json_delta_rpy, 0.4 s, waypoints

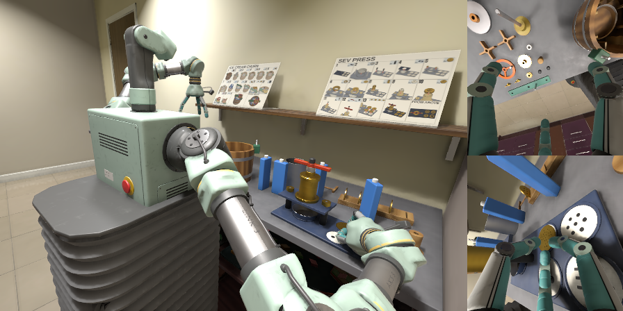R 356 -513 834, 83 36 -42, -38 -16 -91, 17, tips 0 -17 146, 14 7 146, -14 8 146. L 501 307 1095, 0 0 -100, 0 -100 0, 142, tips 0 82 147, 71 -41 147, -71 -41 147. Base. Camera -304 -548 1213, 77 57 -28, 60 -80 4

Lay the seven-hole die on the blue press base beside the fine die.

{"right": {"position": {"x": -16.6, "y": -7.3, "z": 30.9}, "rotation": {"roll": 0.1, "pitch": 0.1, "yaw": 0.0}, "thumb": {"thumb_x": 0.0, "thumb_y": 0.2, "thumb_z": 0.6}, "index": {"index_x": 0.0, "index_y": 1.1, "index_z": 1.0}, "middle": {"middle_x": -0.1, "middle_y": 0.1, "middle_z": 0.0}}, "left": {"position": {"x": 0.1, "y": -0.2, "z": 0.0}}}
